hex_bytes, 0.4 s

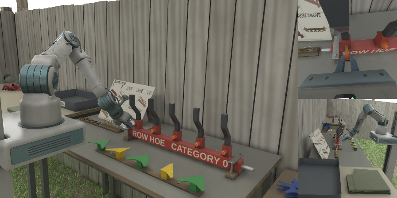R -93 451 1346, 46 71 53, 76 0 -65, 16. Base. Camera 552, 0 22 98, 100 -2 0

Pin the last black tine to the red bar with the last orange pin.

85B805859800800800FF4800800800
